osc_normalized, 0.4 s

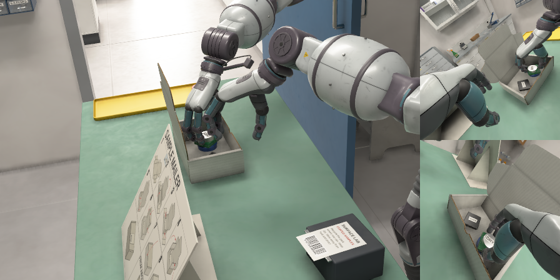R 650 -274 910, 1 1 -100, 87 50 1, 44, tips 21 24 153, 30 89 155, 6 87 154. L 644 -29 1037, 8 -5 -100, -86 50 -9, 68, tips 21 -14 153, 30 -102 155, 6 -103 154. Base. Camera 1037 1036 1675, -25 -83 -50, -94 34 -9

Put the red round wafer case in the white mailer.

[0.000, 0.000, 0.000, 0.000, 0.000, 0.000, 0.10, -0.001, 0.012, 0.000, 0.000, 0.005, 0.000, 0.000, 0.015, -0.001, 0.000, 0.000, 0.000, 0.000, 0.000, 0.000, -0.14, 0.000, 0.000, 0.000, 0.000, 0.000, 0.000, 0.000, 0.000, 0.000, 0.000, 0.000, 0.000]
